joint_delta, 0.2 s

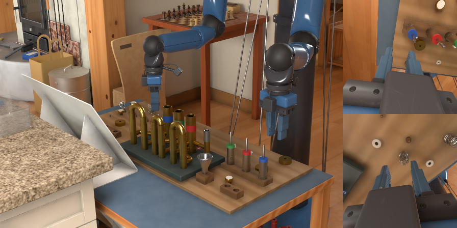R joints -4 1 93 0 -94 45, 447 -188 88, 1 0 -100, -65 -76 -1, 41. L joints 25 16 90 0 -106 -25, 490 407 174, 0 0 -100, 0 -100 0, 28. Torso joints 750. Base. Camera 1668 1336 829, -60 -71 -37, -75 66 -3

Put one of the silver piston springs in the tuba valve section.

R513497489502509491500 L500500499500500500500 B500500500
